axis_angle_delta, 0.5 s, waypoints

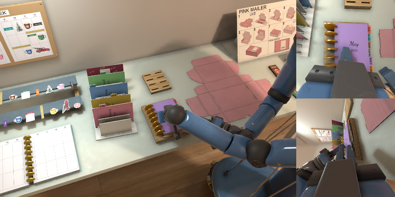R 435 -195 66, 75 -63 -18, -31 -10 -95, 13. L 567 -231 55, 3 -57 -82, -100 -5 0, 0. Base. Camera 760 470 1035, -10 -64 -77, -99 12 3

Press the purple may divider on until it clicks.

right position: 0.4 -2.5 1.9; rotation: -0.45 0.55 0.70 15.5
left position: 0.0 -0.2 -0.5; rotation: 0.94 0.12 0.32 0.8; gripper: 0.0
base: 0.1 0.0 0.0
